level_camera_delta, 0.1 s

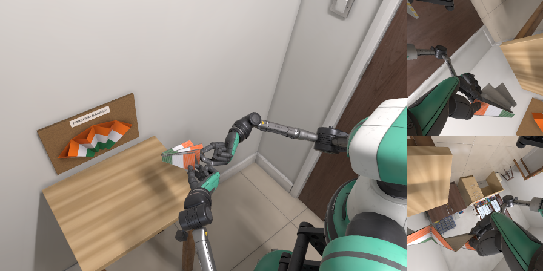R 40 776 637, -94 -18 -28, 17 46 -87, 0, tips 16 40 124, 23 51 125, 6 49 125, -10 43 56, -22 42 51. L 14 754 565, -45 12 88, -82 -45 -36, 0, tips 16 -42 124, 25 -52 125, 7 -53 125, -10 -43 56, -22 -42 51. Base. Camera 1002, 5 73 68, 100 -6 0

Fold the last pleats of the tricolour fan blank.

R499496503506501498500t497531484i496483491m499485490r500499500l501499500 L489500484505500507500t510468483i494517492m497523483r500501500l500500500 B500500500
